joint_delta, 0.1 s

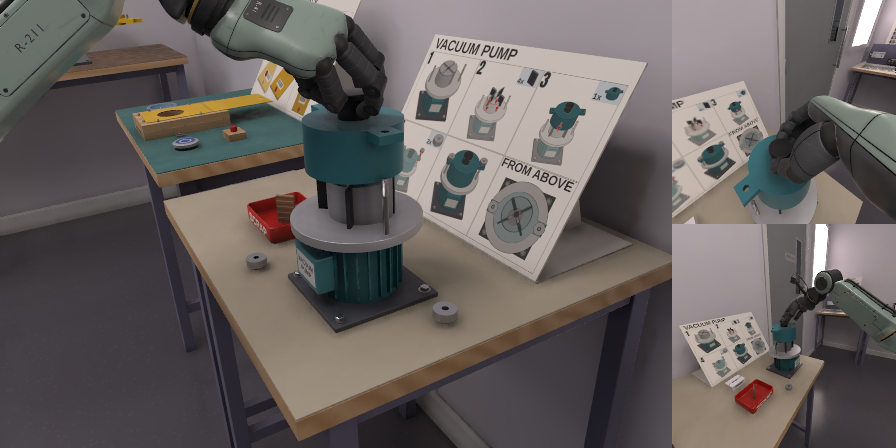R joints 14 9 117 -13 -73 60, 665 -152 258, 56 20 -80, 43 -90 8, 29, tips 20 33 148, 31 83 150, 8 79 149, -14 52 67. Torso joints 737. Base. Camera 344 -696 405, 43 79 -44, 86 -50 -6

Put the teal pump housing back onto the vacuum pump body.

R501499505501497499485t506533488i498483495m500485493r500500500 B500500500
